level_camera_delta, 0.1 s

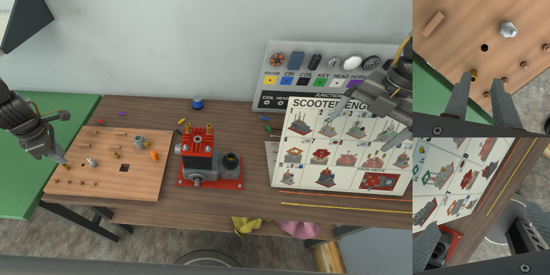R 358 340 287, 0 100 0, 62 0 -79, 110. L -469 527 329, 1 100 0, 49 -1 -87, 26. Base. Camera 606, 0 79 61, 100 0 0

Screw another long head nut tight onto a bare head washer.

R500500500500500500500 L481519498500481501500
